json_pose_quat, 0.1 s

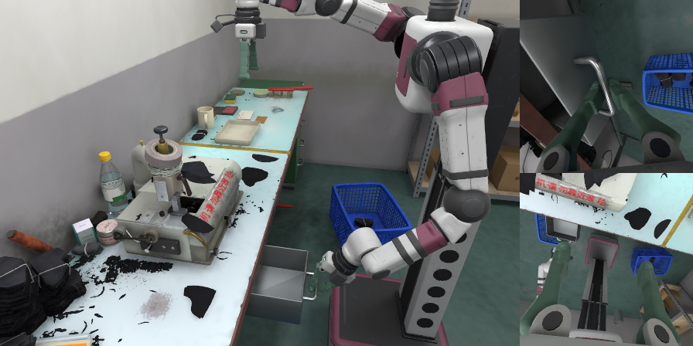R 525 66 1189, 0 0 -100, 0 -100 0, 100. L 289 316 663, 52 0 -86, -86 -1 -52, 2. Camera 294 984 1412, 19 -84 -50, -98 -21 -1
{"right": {"position": [0.525, 0.066, 1.189], "rotation": [0.000, -1.000, 0.000, 0.000], "gripper": 0.100}, "left": {"position": [0.289, 0.316, 0.663], "rotation": [0.189, -0.684, 0.679, -0.189], "gripper": 0.002}}

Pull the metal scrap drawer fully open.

{"right": {"position": [0.523, 0.067, 1.189]}, "left": {"position": [0.282, 0.316, 0.661], "rotation": [0.184, -0.682, 0.683, -0.184], "gripper": 0.026}}
